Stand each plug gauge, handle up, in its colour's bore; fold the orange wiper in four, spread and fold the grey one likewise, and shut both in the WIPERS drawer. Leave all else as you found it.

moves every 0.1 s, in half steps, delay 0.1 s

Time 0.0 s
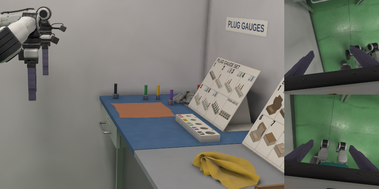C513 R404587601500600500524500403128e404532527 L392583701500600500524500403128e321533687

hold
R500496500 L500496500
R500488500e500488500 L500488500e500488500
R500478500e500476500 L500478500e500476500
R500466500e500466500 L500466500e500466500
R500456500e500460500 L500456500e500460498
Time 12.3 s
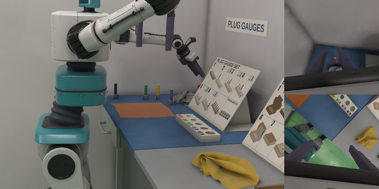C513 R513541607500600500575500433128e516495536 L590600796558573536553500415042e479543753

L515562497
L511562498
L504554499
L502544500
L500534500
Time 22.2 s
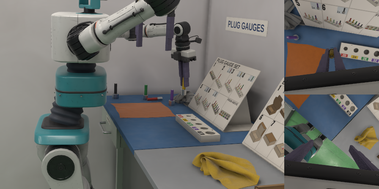C513 R513541608500600500575500433128e516496536 L558594694512599509553501415015e496536740

L535506387
L533504399e550498423
L525502424e533492442
L516502448
L508502475
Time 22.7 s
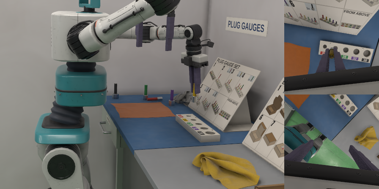C513 R513541607500600500575500433128e516496536 L566596670512599509553501415015e509536721

hold
L500498500
hold
L500502500
L498516498
L498534498
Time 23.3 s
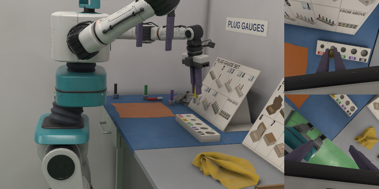C513 R513541607500600500575500433128e516496536 L566596669512599508553500415015e509537720

L497552495
L497562493
L497560495
L498552498
L500540500
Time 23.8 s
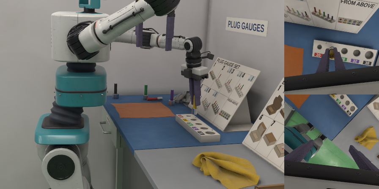C513 R513541607500600500575500433128e516496536 L565611668512599509553501415015e509545719

L500528500
L500520500
L500522500
L500520500
L500516500
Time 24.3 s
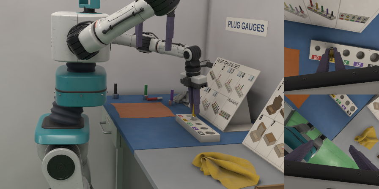C513 R513541607500600500575500433128e516496536 L565618668512599508553501415015e508548719

L500510500e500496500
hold
hold
hold
L500506500500500500527
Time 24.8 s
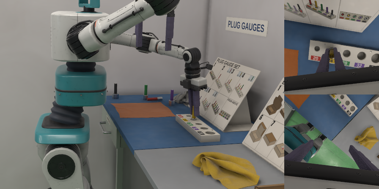C513 R513541607500600500575500433128e516495536 L565619668513599508553501415015e508547719

hold
hold
hold
hold
hold
L500496500
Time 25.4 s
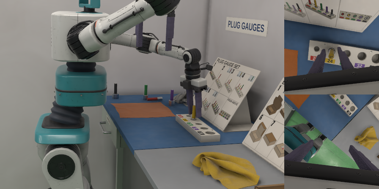C513 R513541607500600500575500433128e516495536 L565620668513599508553501415042e508548719

L500476500
L500452500
L502420500
L496400507
L484404535500500502500
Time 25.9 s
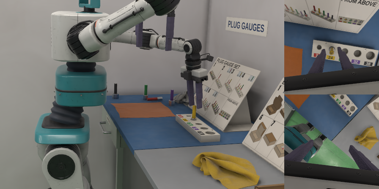C513 R513541607500600500575500433128e516495536 L565604668513599508553500415042e509541721

L467424566
L454458594497500503500e451476583
L449488610497500505500
L446504615499500506500
L443508616499500506500
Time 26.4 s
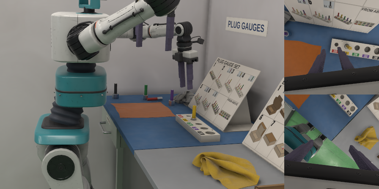C513 R513541608500600500575500433128e516496536 L553594693511599506552500415042e494536742

L443508616499500506500
L446506615499500506500
L444506615499500506500e408494555
L444506613497500505500e408490547
L446506613e407492539
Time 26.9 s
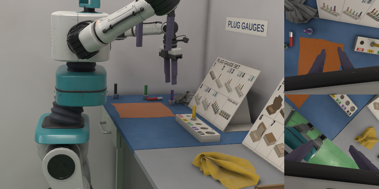C513 R513541607500600500575500433128e516495535 L538595725507600504552500415042e469536759

L446506615499498506500e416498528
L446504615e421494521
L446506615499500504500e425490516
L446506613499500504500
L446504613499500506500
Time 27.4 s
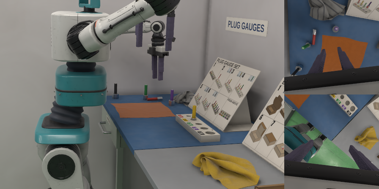C513 R513541607500600500575500433128e516495536 L523597756503600502553500415042e447534765

L449504608
L454504596499500504500
L465504572
L477502548500500502500
L488500524
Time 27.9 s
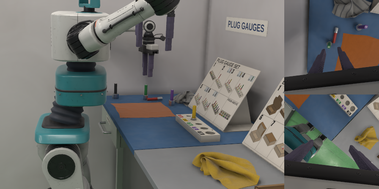C513 R513541607500600500575500433128e516495536 L512598779500600499552499415042e438533765

hold
hold
hold
L500520498
L500542498
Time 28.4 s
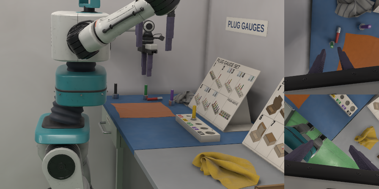C513 R513541607500600500575500433128e516495536 L512599780500600500552500415042e438534765

L500562498
L500570498
L500568498
L500558498
L502548498
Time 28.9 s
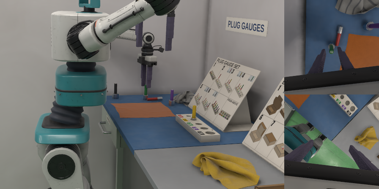C513 R513541607500600500575500433128e516495536 L512616779500600500552500415042e439536765

L500536500
L500520500
hold
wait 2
L500500500500500500460
L500500500500500500460
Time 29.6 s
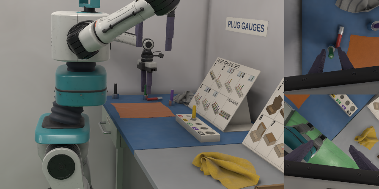C513 R513541607500600500575500433128e516495536 L512622779500600500552500415042e440537765

L500500500500500500460
hold
hold
L500500500500500500475
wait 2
L500488500
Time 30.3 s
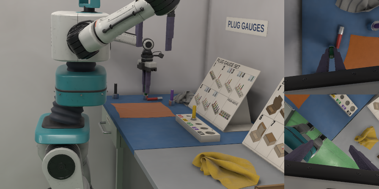C513 R513541607500600500575500433128e516495536 L512622779500600500552500415015e440537765

L500468500
L500438500
L500410500
L504396493
L511394478
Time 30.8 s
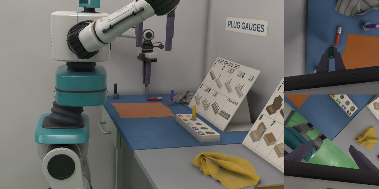C513 R513541608500600500575500433128e516495536 L512603778500600500552500415015e438534765

L521414449
L537450416
L547482398e548498498
L549498390e556498496
L549504388e561502493
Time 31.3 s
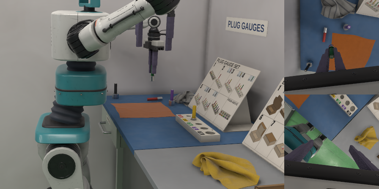C513 R513541608500600500575500433128e516495535 L522591756500600501552501415015e448533765

L549504390
L549502390
L549504390
L549504390
L547504390e584500463
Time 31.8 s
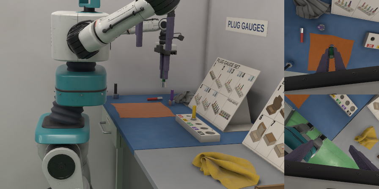C513 R513541608500600500575500433128e516495536 L536592726500600501553501415015e469536759

L547504390
L549502390
L549502390
L549504390
L549504390
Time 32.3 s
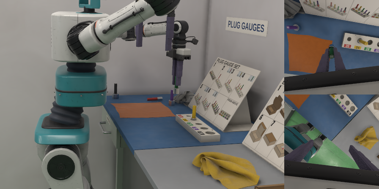C513 R513541608500600500575500433128e516496536 L549594696499600500552501415015e492537744

L549504390e569498421
L549502390e564494414
L549502390e557496408
L546504395e549496407
L544502403
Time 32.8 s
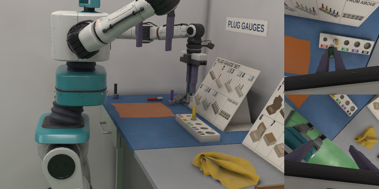C513 R513541607500600500575500433128e516495536 L562595666499600500552501415015e510536719

L536502422
L527502444
L517500469
L507498487
hold
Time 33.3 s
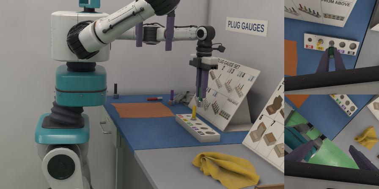C513 R513541607500600500575500433128e516495536 L568596652500600500552500415015e514536704

hold
hold
L500516502
L500536502
L500554500
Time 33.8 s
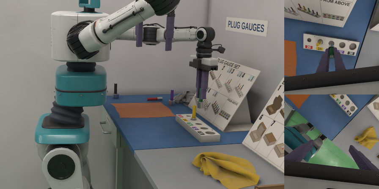C513 R513541607500600500575500433128e516495536 L568599653500600500552500415015e514538705

L498562498
L498562500
L500552500e496520501
L500538500
L500526500
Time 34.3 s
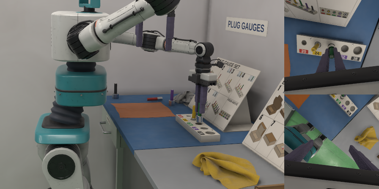C513 R513541607500600500575500433128e516495536 L568614652500600500552500415015e514545704

L500522500
L500520500
L500518498
L500516500
L500510500
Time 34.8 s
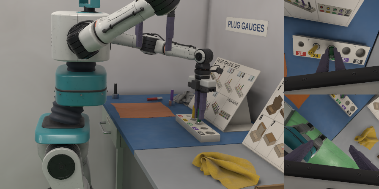C513 R513541607500600500575500433128e516495536 L568620652500600500552500415015e513547704

hold
hold
L500506500500500500527
hold
hold
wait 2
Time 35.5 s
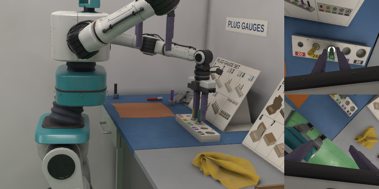C513 R514541607500600500575500433128e516495536 L568620652500600500552500415042e513548704

hold
L500496500
L500478500
L500454500
L500424500
L499404506e504448511
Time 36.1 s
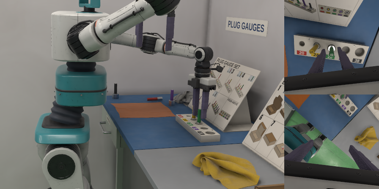C513 R513541607500600500575500433128e516495536 L568613652500600500552500415042e514544705

L489402532503502497500
L475418564506504493500
L465454591506506491500
L460488608507508489500
L457506618509510488500e439502609
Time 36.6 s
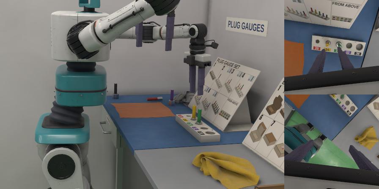C513 R513541607500600500575500433128e516495536 L562593668507600504549500413042e507535725

L456508617509510488500e427496607
L456508617507508487500
L456506617507508487500
L456506615507508487500
L456506613507508487500
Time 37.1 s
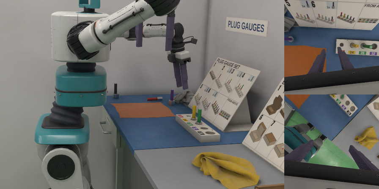C513 R513541608500600500575500433128e516496536 L550595700522597509542499409042e483536752

L456504613507508487500
L456504615507510487500
L456506615507510487500
L458506614507508487500
L458504614505508487500
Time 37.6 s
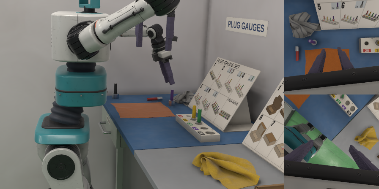C513 R513541608500600500575500433128e516496536 L538596731535593512533500406042e448536765

L456504613505508485500
L456502613505508485500
L457502611505508485500
L460504606505508487500e410484482
L465504595503506488500e433490481
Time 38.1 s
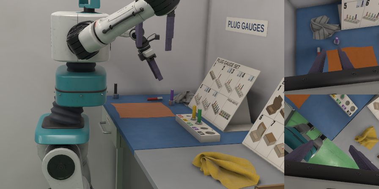C513 R513541607500600500575500433128e516496536 L526597762549586513526500403042e418530762

L474500570502504490500e450494485
L481502547504504493500
L490500525
hold
hold
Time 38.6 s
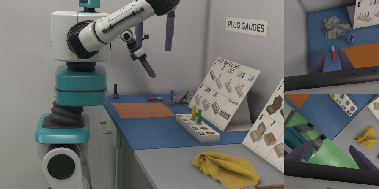C513 R513541607500600500575500433128e516495536 L521598776555582512522500402042e410529760

hold
L504522499500500500490
L508544500
L512564501
L514576501500502500500
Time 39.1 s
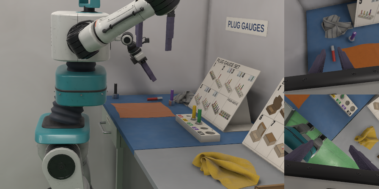C513 R513541607500600500575500433128e516495536 L523606776555583513522500402039e414529761

L512580501
L510574502
L506562501
L502550500500500500500
L498540500
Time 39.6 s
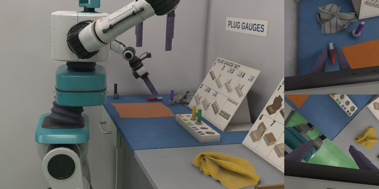C513 R513541607500600500575500433128e516495536 L525625776555583512521500402032e423532764

L498532500
L500520500
hold
L500500500
hold
L500500500500500500468
L500500500
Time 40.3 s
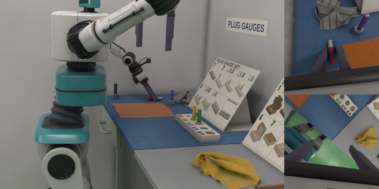C513 R513541607500600500575500433128e516495536 L525629776555583512521500402032e425533764

hold
hold
hold
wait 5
L500496500
L500478500
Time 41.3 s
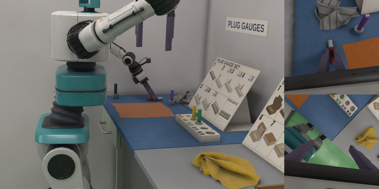C513 R513541607500600500575500433128e516495536 L525629776555583512521500402015e425533764

L500452500
L500422500
L502398500e459492491
L502382500e457498488
L503378497
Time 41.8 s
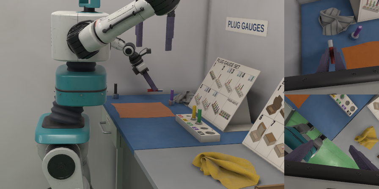C513 R513541607500600500575500433128e516495536 L525610776555583512521500402015e416530762

L505384485498492508500
L511398468494484517500
L518434449490474526500
L523474433488466534500
L524500428486464536500
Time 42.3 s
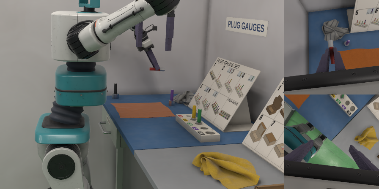C513 R513541607500600500575500433128e516495536 L527585768540590514535499406015e429532765

L525510426482462535500
L524514421480462534500
L524514419479464532500
L524514419475464529500
L525512417473464529500e588504472
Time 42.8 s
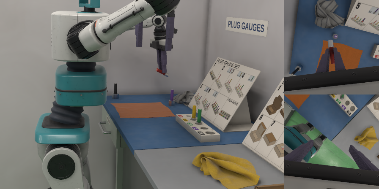C513 R513541607500600500575500433128e516495536 L534588747505600504565500424015e461535762

L527512416472464526500e578500470
L529510416470464522500
L529510416467464519500
L529510416465464519500
L531510417464464516500
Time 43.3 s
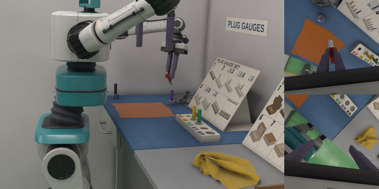C513 R513541607500600500575500433128e516495536 L541591724485595473587500451015e479537754

L533508415464462515500
L537506416463462510500
L537506416461464508500
L537506416462464506500
L539504418460464503500e487532501
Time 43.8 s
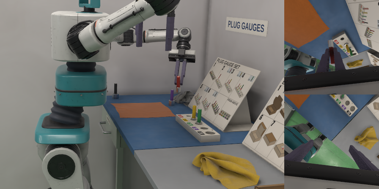C513 R513541607500600500575500433128e516495536 L551593700490577437599500484015e483546750

L537502424463466500500
L535502434467468499500
L527500451474476498500
L517500469482484496500
L507500485
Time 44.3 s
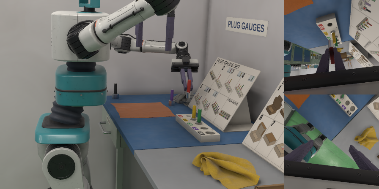C513 R513541607500600500575500433128e516495536 L560594683509556417599500511015e479554751

L501500494498498500500
hold
L500500500
L500502502
L500518502
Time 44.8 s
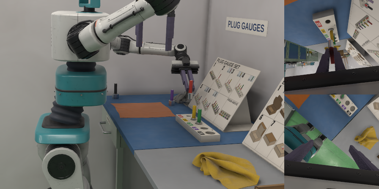C513 R513541607500600500575500433128e516495536 L560594682511554417599500514015e479554751

L500538502
L500556502
L502564502
L500564500
L500556500
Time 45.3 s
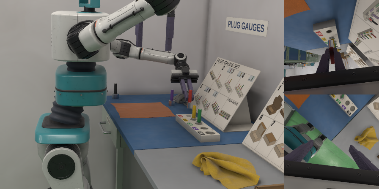C513 R513541607500600500575500433128e516495536 L560609682511554416599500513015e479561748

L500542500
L500530500
L500524500
L500520500
L500518500
